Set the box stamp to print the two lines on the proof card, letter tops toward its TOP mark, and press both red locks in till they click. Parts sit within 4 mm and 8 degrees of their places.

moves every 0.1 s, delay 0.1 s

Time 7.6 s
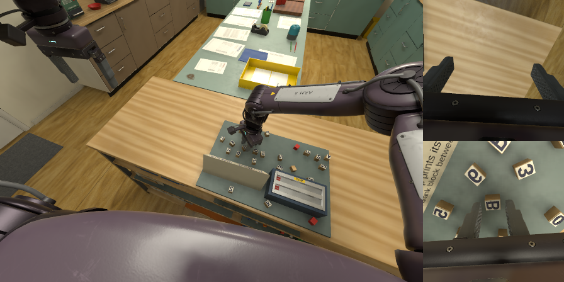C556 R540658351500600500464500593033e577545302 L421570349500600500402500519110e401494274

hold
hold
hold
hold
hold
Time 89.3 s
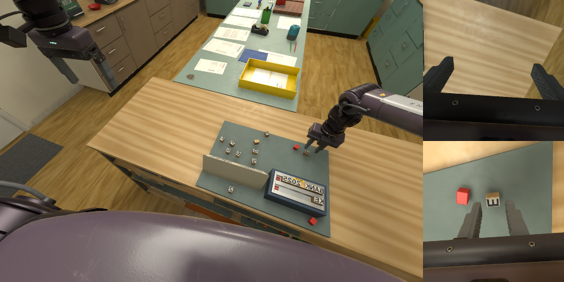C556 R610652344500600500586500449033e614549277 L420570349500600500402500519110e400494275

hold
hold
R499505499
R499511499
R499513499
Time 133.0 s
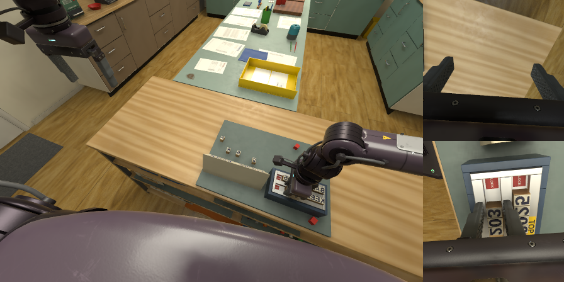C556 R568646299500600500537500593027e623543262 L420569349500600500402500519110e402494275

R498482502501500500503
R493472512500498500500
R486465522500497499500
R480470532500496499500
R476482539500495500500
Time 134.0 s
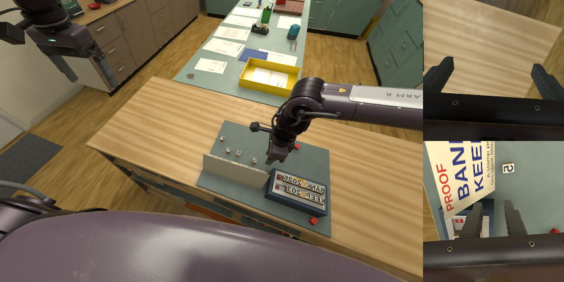C556 R551638328500600500525500597030e602539288 L420570349500600500402500519110e401494275

R492516513
R498508505
hold
R501500498
hold
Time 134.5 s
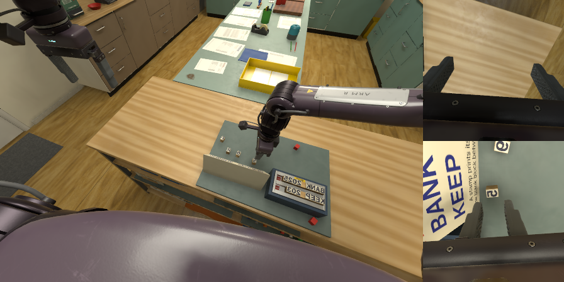C556 R548644334500600500522500598030e598542291 L420570349500600500402500519110e402494275

R500501499
R501505498500500501500
R502511497
R503517497
R502520498
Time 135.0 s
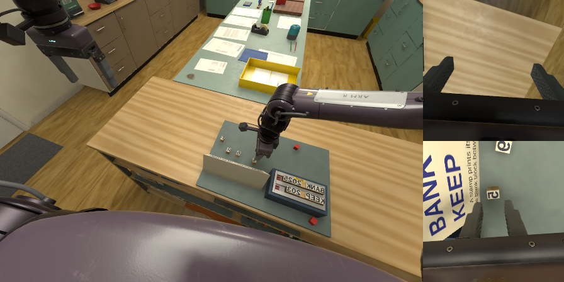C556 R548648334500600500522500597030e599544291 L420570349500600500402500519110e402494275

R501520499
R500519499
R500516499
R501512498500500500482
hold
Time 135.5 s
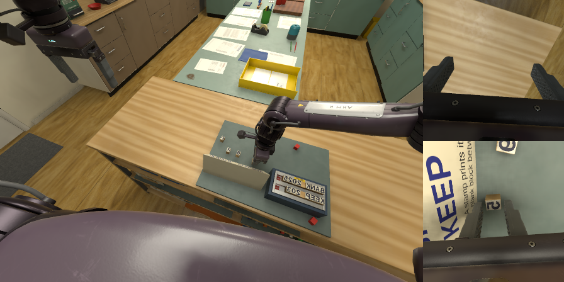C556 R548658333500600500522500597030e597549293 L420570349500600500402500519110e402494275

R500501499
hold
hold
R501499499
hold
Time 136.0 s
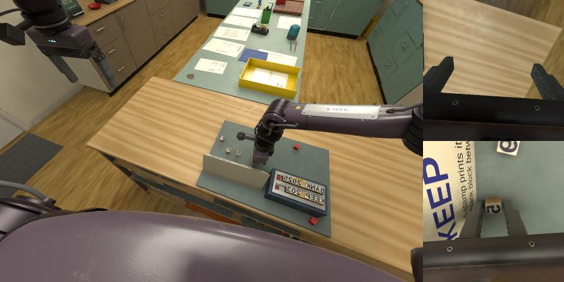C556 R548659334500600500522500598029e597550293 L420570349500600500402500519110e402494275

hold
R501498498
R501492498500502500500
R502484497500507500500
R504478492500520500500
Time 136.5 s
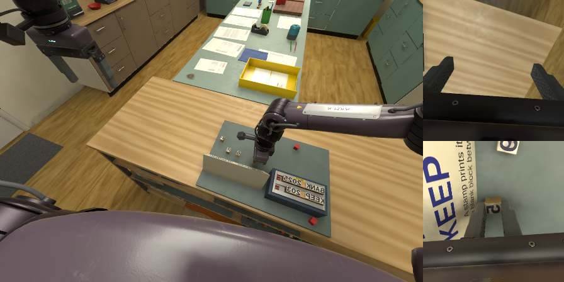C556 R548657333500600500525500597021e598549292 L420570349500600500402500519110e402494275

R507474487500533500500
R508474484500540500500
R509476483500544500500
R509479482500547500500e516496486
R509480483499548500500e511490489
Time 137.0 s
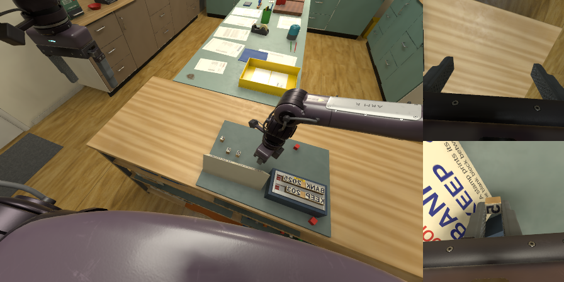C556 R551643326500600501581500559021e608546284 L420570349500600500402500519110e401494275

R509480483499548500500e509480489
R509481482500547500500e510481487
R509482482500547500500e508481487
R509482482499548500500e507485488
R509483482499548500500e507486487
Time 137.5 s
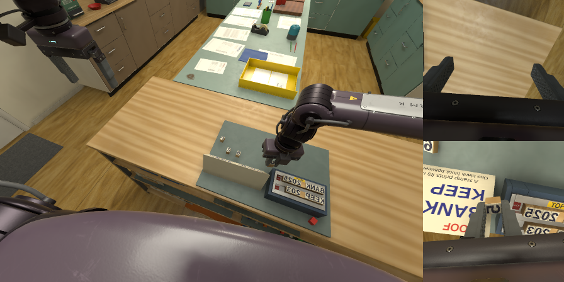C556 R556633317500600501596500472021e613537276 L420570349500600500402500519110e401494275

R509485482500549500500e509490485
R509493482500549500500e510500486
R509503482499549500500e511509488
R509511482499549500500e509511490
R508515482500548500500e510512489
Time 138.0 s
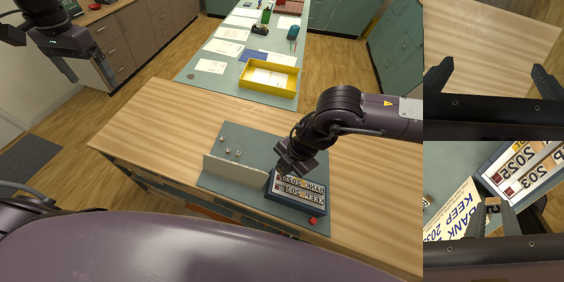C556 R561630308500600500534500406021e619537268 L420570349500600500402500519110e401494275

R508518484500545500500e509514490
R507520485500540500500e506514493
R505519489500527500500e504511496
R502516494500513500500
R501509498500505500500
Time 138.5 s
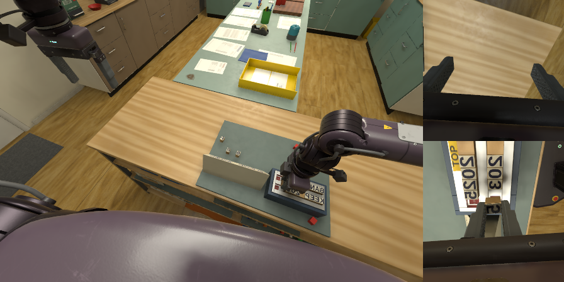C556 R564640301500600500468500405021e622543265 L420570349500600500402500519110e401494275

hold
hold
hold
R500500498
R500502498
R501504498500501500500
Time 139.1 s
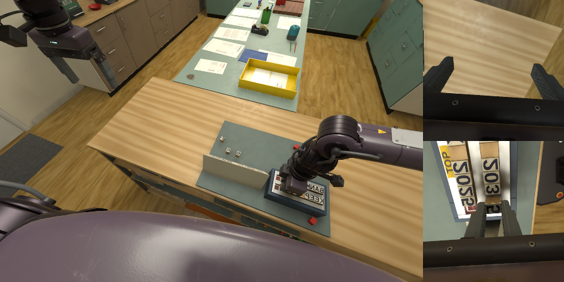C556 R564643300500600500464500407021e622545265 L420570349500600500402500519110e401494275

R501505499
R500506499
R500505499
R501505498
R503504498
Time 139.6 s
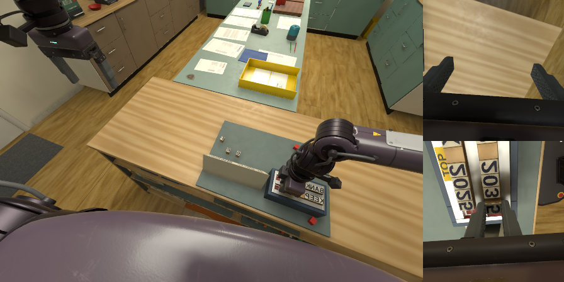C556 R565646300500600500463500407021e622546265 L420570349500600500402500519110e401494275

R503502498
R502501498500500500510
R501500498500500500506
R501500499
hold
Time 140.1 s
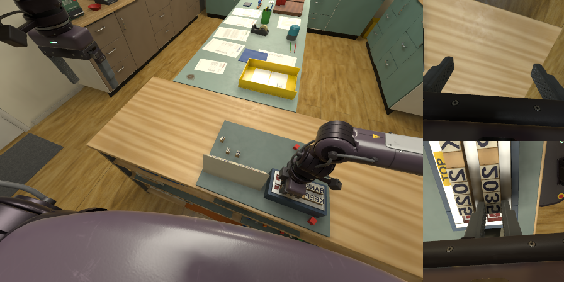C556 R565647300500600500463500407021e622547265 L420570349500600500402500519110e401494275

hold
hold
hold
hold
R500492499
R501483500
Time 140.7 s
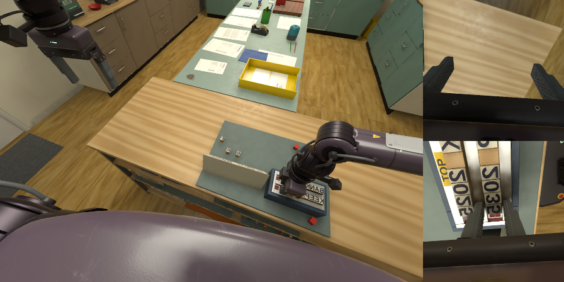C556 R566646300500600500463500407027e622546264 L420570349500600500402500519110e401494275

R503477503500501500500
R506476509500502500506
R514486522500505500500
R522498534500508500500e497496506
R527506541500510500500e494497511
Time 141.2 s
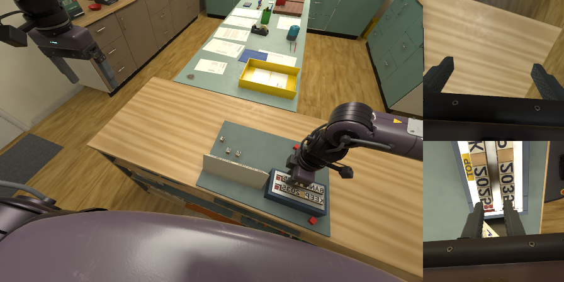C556 R572637310499600500456500410028e623543263 L420570349500600500402500519110e401494276

R529508545500511500500
R530509546501511500500
R530511545501511499500
R529513544500511499500
R528514544500511500500
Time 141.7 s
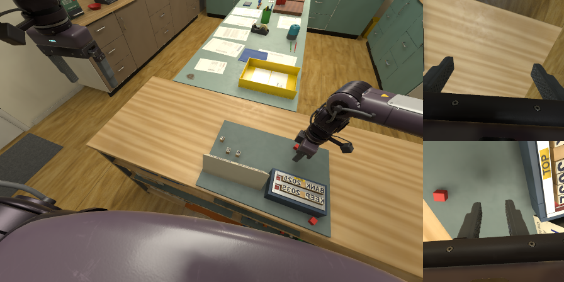C556 R588643335500600499438499422033e617544273 L420569349500600500402500519110e401494275

R526516542501511500500e478510528
R524517537501509499500e476512528
R517514526501506499500e479511522
R509511514501504500500
R504506504
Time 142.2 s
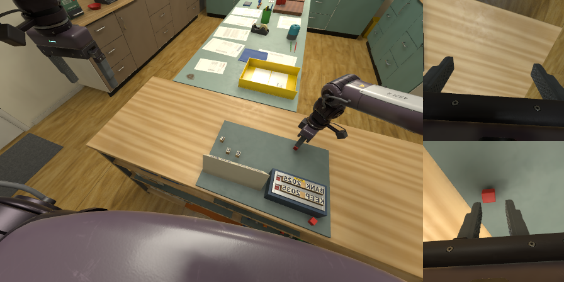C556 R599651352499600499427499432033e607550284 L420570349500600500402500519110e401494274

hold
R500500498
hold
hold
R500506499500499499500
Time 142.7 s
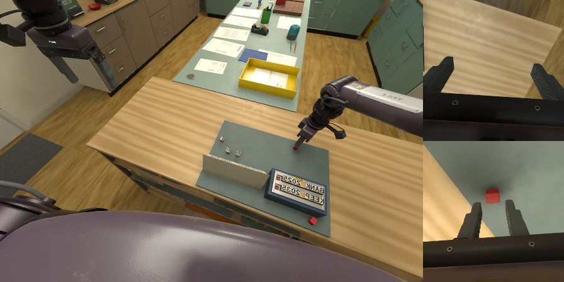C556 R599652353500600500427500432033e607550285 L420570349500600500402500519110e401494275

R500511499500498499500
R500513498
R501512498
R501510498
R500506499501500500479
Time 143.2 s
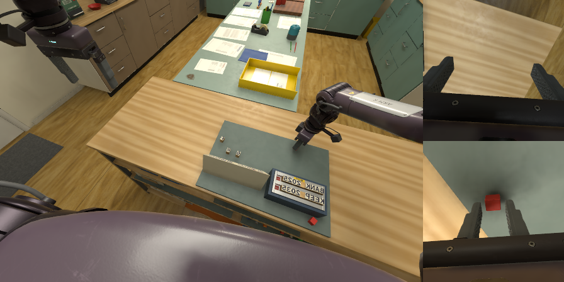C556 R600659352500600500428500430033e605554286 L420570349500600500402500519110e401494275

R500503499
R500501498500500500500
hold
hold
hold
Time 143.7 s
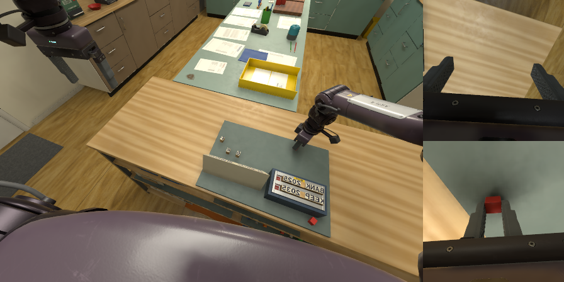C556 R600660353500600500428500430021e605555286 L420570349500600500402500519110e401494275

R500498498
R497492496500499500500
R493486491500498500500
R484480480500495500500
R476475469500491500500
R471474462500489500500e518483480
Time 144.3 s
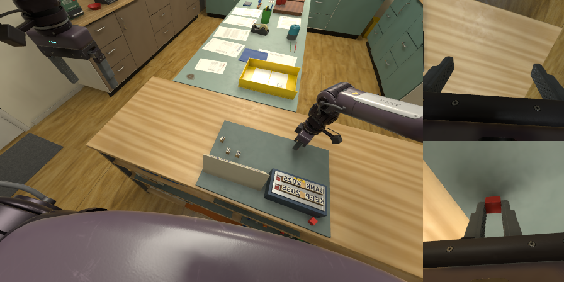C556 R594653346501600500432501426021e612549280 L420570349500600500402500519110e401494274

R468476459499489501500e514483482
R466478458499489501500
R466479457499488500500
R466479457499488500500
R467482458499488500500
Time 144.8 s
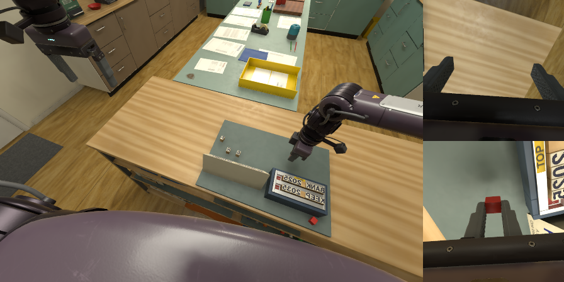C556 R576640325501600501450501413021e619541270 L420569349500600500402500519110e402493275

R471492464499490500500
R478503472500492500500
R487511484e498503505
R495514494e497503506
R499510498
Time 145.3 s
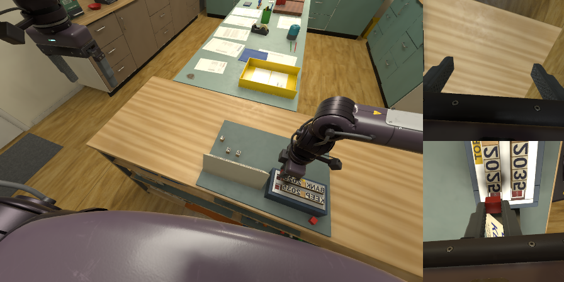C556 R564640311501600501463501407021e619543271 L420570349500600500402500519110e402494275

R501504498500499501500
hold
R500499498500500500500
hold
hold
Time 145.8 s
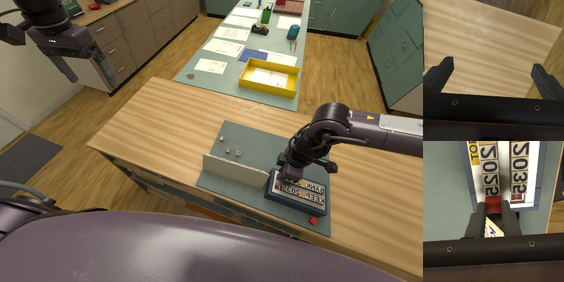C556 R564642310500600500463500407021e619543270 L420570349500600500402500519110e401494275

hold
hold
R501500499
R501502499
R501504499
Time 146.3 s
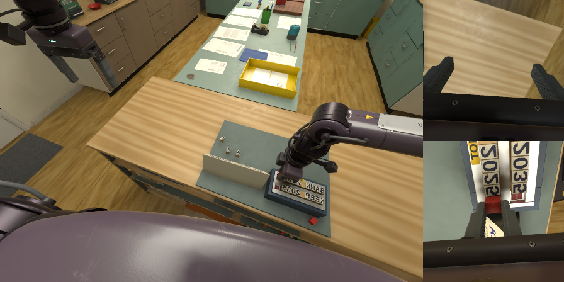C556 R564642311500600500463500407021e619543270 L420570349500600500402500519110e401494275

R501505499
R501505499
R501505499
R500505499
R500506499
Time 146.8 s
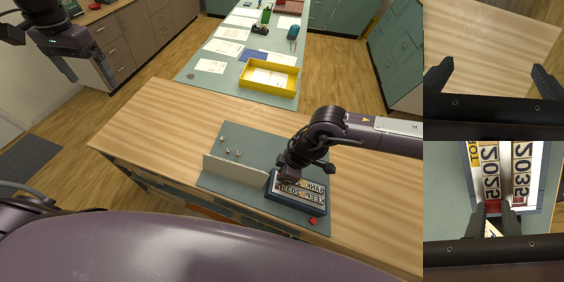C556 R565645311500600500463500407021e618545271 L420570349500600500402500519110e402494275

R500506499
R501505499
R501507499
R501508499
R501508499
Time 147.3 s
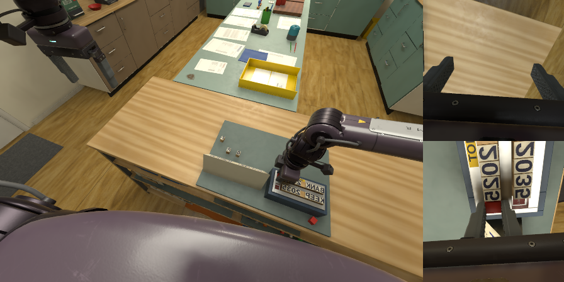C556 R565647311500600500463501407021e619546272 L420570349500600500402500519110e402494276

hold
R502505499
R502503499
R502500499
R502499499499500500510
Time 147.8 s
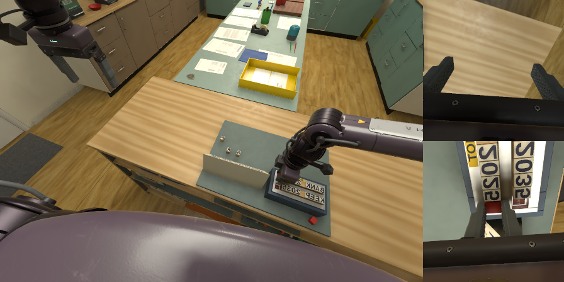C556 R565646311500600500463500407021e619546272 L421570350500600500402500519110e402494276

R501499499499500500506
R501499499500500500500
hold
hold
hold
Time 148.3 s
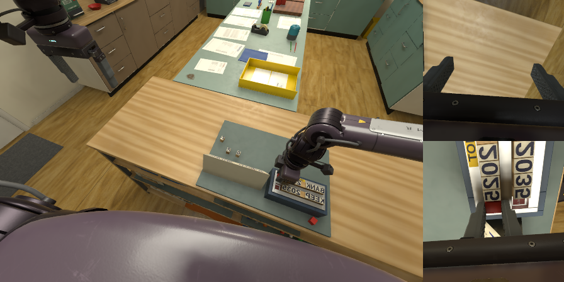C556 R565646311500600500463500407027e618546271 L420570349500600500402500519110e402494275

hold
hold
R500492498
R501484498500501500500
R503477496500504500500
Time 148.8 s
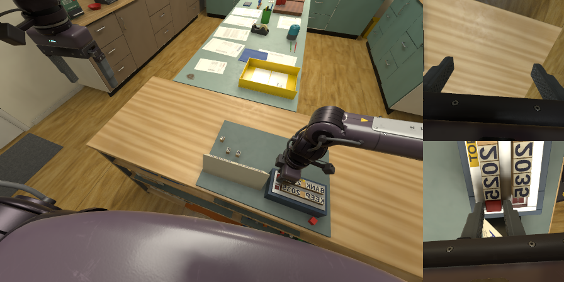C556 R565643310500600500463500407027e619544270 L420570349500600500402500519110e401494275

R506475491500509500513
R514483481500520500500e513494477
R522495471500532500500e518501466
R528503463500540500500e519508456
R531507459500544500500
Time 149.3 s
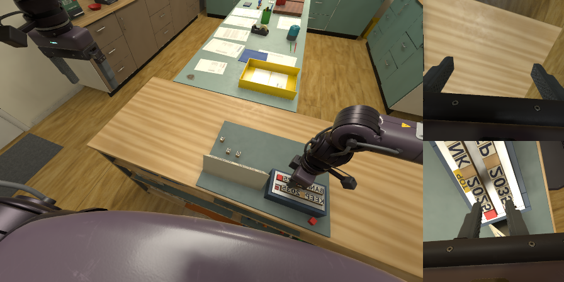C556 R574637299500600500425500434040e627544254 L420570349500600500402500519110e401494275

R532507459500546500500
R530508460499546500500
R528511462499543500500
R524513466500537499500
R516513477500525499500
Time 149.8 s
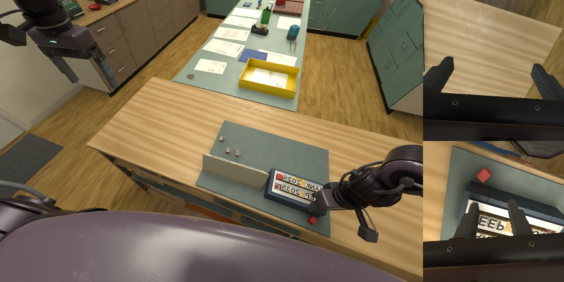C556 R589643278500600500401500511040e630552221 L420570349500600500402500519110e401494276

R508511488500513500500
R503506496500506500500
R501502498
R500500499
hold
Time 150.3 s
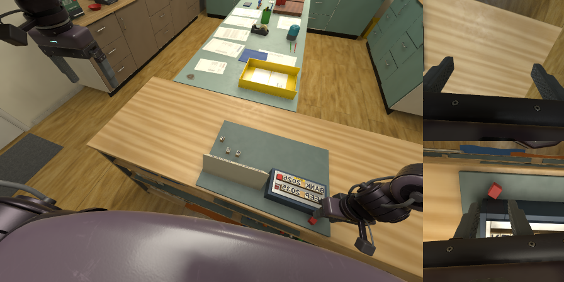C556 R592646275500600500403500524040e629553216 L420570350500600500402500519110e401494276

hold
R498502497
R497505497
R497506498500501500500
R499507499
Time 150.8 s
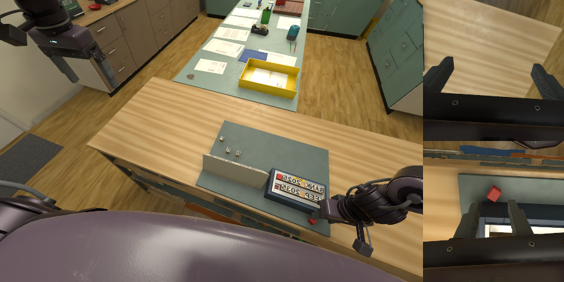C556 R591648274500600500403500524040e629553218 L420570350500600500402500519110e401494276

R500513499
R500519499
R499520499
R500519499
R500516498
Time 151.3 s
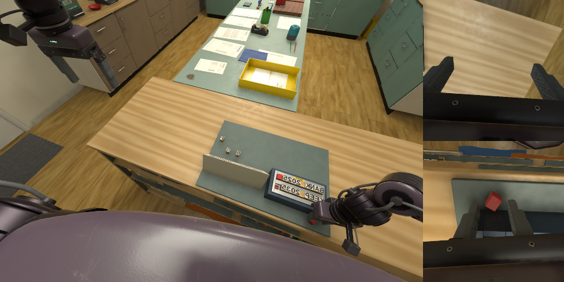C556 R591658274500600500403500524040e630553222 L420570349500600500402500519110e401494276

R500511499
R499505499
R499501499
hold
R500500499500500500478
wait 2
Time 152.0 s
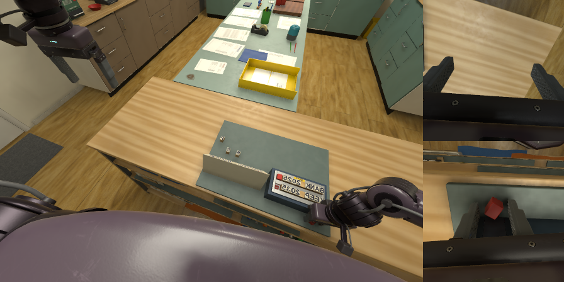C556 R591661274500600500403500524040e630553224 L420570349500600500402500519110e401494276

hold
hold
hold
R500497499
R500490499
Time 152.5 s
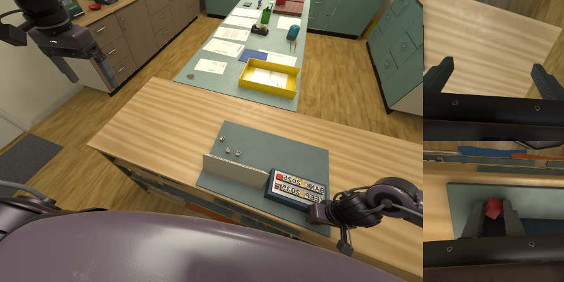C556 R591660274500600500403500524026e630553223 L420570349500600500402500519110e401494276

R500481499
R501469499
R503462498
R513473495
R522492492
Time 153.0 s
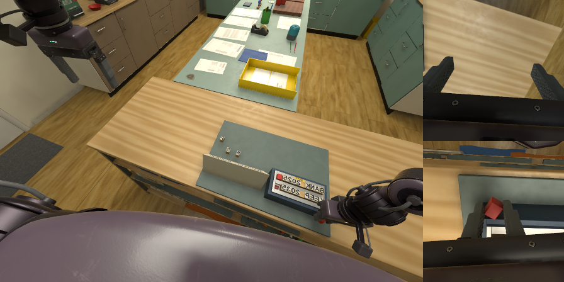C556 R592647274500600500403500524026e629553216 L420570349500600500402500519110e401494276

R518516494
R509533496
R503532499
R501523500
R499513499
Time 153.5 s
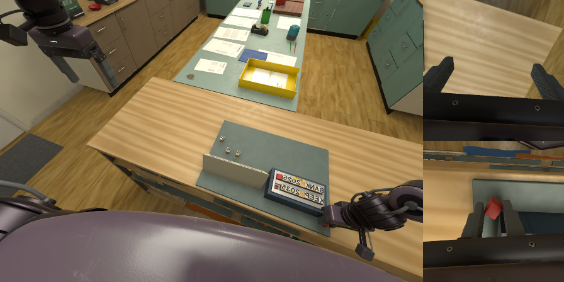C556 R599659272500600499403500524026e629553215 L420570350500600500402500519110e401494276

R499506498501500500516
hold
hold
hold
hold
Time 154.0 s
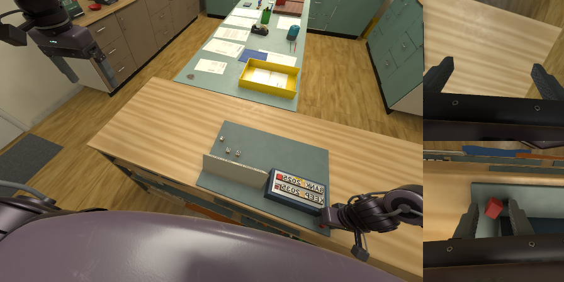C556 R599661272500600500403500524042e629553215 L420570350500600500402500519110e401494276

hold
hold
hold
R499492499
R499483499500499500500
R500471499500497500500
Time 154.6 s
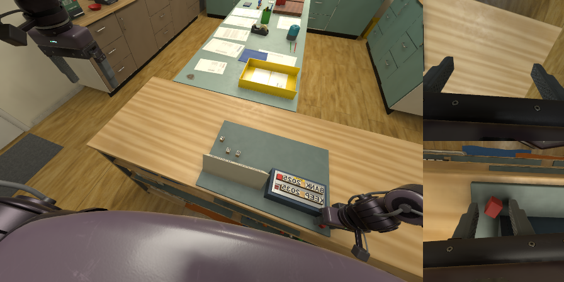C556 R599658272500600500403500524042e628553213 L420570349500600500402500519110e401494276

R500463500500493500491
R499470500500483500500
R499482500500471500500e498502498
R499492500499461500500e501503502
R499499500500456499500
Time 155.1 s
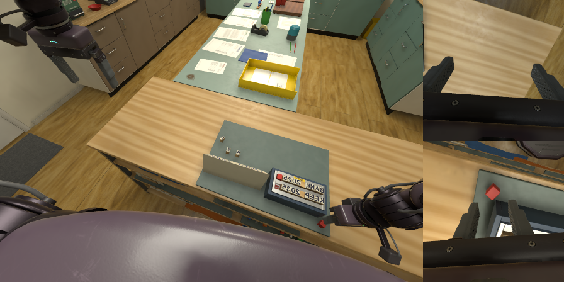C556 R599644272500600500401500490033e627553209 L420570350500600500402500519110e402494276

R499508500500460500500
R499514499500469500500
R499516499500482500500
R500515499500493500500
R500509499
